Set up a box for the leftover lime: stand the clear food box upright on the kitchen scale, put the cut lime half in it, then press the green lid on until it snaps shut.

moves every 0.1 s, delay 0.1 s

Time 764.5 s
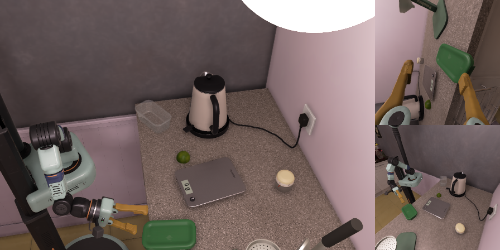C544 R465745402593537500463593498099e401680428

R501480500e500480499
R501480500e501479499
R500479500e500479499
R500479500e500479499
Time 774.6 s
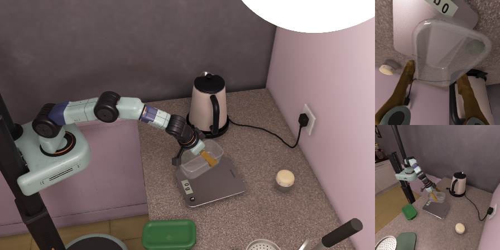C544 R514743464540587528444499583091e441681455

R510516493500509499500
R503513498499505500500
R500508500499502500500
hold
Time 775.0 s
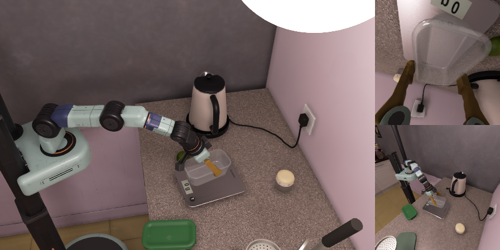C544 R519749460544587521457500590091e444688455

hold
hold
R500502500
R500505501
R500506501
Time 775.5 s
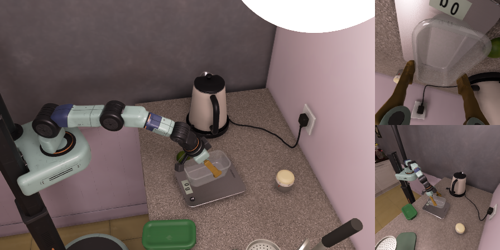C544 R519750460544587521457500590091e444688455

R500505501
hold
R500501500500500500510
R500501500
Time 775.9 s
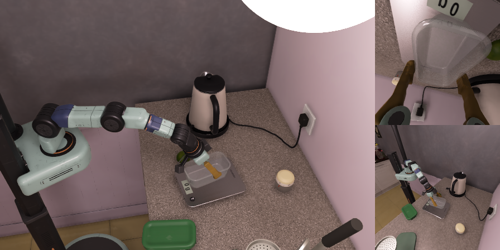C544 R519752461544587521457500590091e444689455

hold
hold
hold
hold
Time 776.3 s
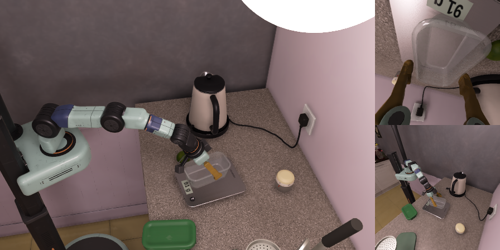C544 R519752461544587521457500590100e444689455

hold
hold
R499495499
R498490499
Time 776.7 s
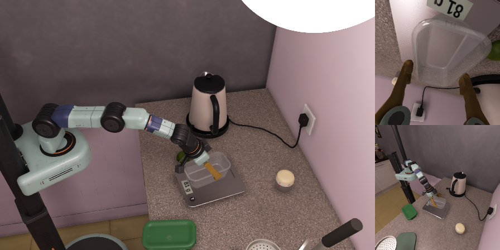C544 R519752461544587521457500590100e444689455

R496482498
R494477498
R494480499499499500500
R495487501498497501478
